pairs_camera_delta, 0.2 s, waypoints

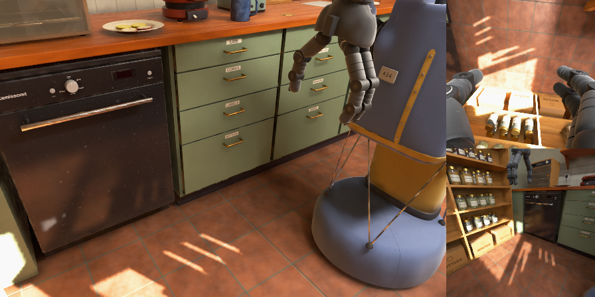R 197 -102 643, -12 83 54, 58 50 -64, 120, tips 0 -74 177, 15 69 178, -15 69 178. Camera 1171, 1 -85 -52

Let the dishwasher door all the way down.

position x=-79 y=+0 z=+61 rotation rx=+1.5 ry=-2.6 rz=+2.4 grip=-27 thumb thumb_x=+0 thumb_y=+12 thumb_z=+0 index index_x=+0 index_y=-18 index_z=+0 middle middle_x=+0 middle_y=-18 middle_z=+0
